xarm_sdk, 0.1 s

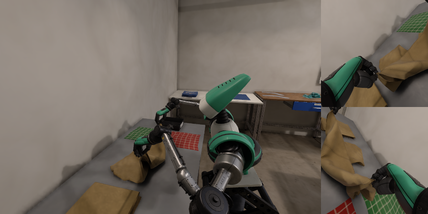R 502 -266 188, 15 10 -98, 82 54 18, 0, tips 14 51 120, 23 60 126, 5 53 123, -12 51 122, -28 53 109. L 501 179 201, 18 -7 -98, -89 41 -19, 0, tips 16 -50 121, 22 -61 126, 5 -48 123, -12 -50 122, -27 -52 109. Base. Camera 252 884 681, 20 -94 -29, -98 -20 -1
right.set_servo_cartesian([502.2, -265.9, 187.8, 169.6, 0.0, 123.5])
right.set_gripper_position(0)
right.move_thumb(14.5, 50.6, 120.4)
right.move_index(22.7, 59.9, 126.1)
right.move_middle(4.5, 52.6, 123.0)
right.move_ring(-12.3, 51.2, 121.8)
right.move_little(-27.9, 53.1, 109.4)
left.set_servo_cartesian([501.0, 178.6, 201.1, -169.0, 0.6, -114.3])
left.set_gripper_position(0)
left.move_thumb(15.6, -49.6, 120.6)
left.move_index(21.6, -61.1, 126.3)
left.move_middle(4.6, -48.5, 122.6)
left.move_ring(-12.3, -49.9, 121.7)
left.move_little(-27.5, -51.8, 109.0)
base.move(0.0, 0.0, 0.0)

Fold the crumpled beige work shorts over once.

right.set_servo_cartesian([484.5, -250.2, 165.9, 172.8, -0.4, 124.5])
right.set_gripper_position(1)
right.move_thumb(18.9, 70.2, 108.5)
right.move_index(20.0, 39.6, 117.8)
right.move_middle(4.8, 48.2, 120.8)
right.move_ring(-12.3, 51.6, 121.8)
right.move_little(-27.8, 53.6, 109.4)
left.set_servo_cartesian([483.5, 178.7, 183.2, -172.5, 0.7, -114.8])
left.move_thumb(18.7, -71.0, 108.4)
left.move_index(19.8, -39.7, 117.9)
left.move_middle(4.8, -45.3, 121.0)
left.move_ring(-12.3, -49.8, 121.7)
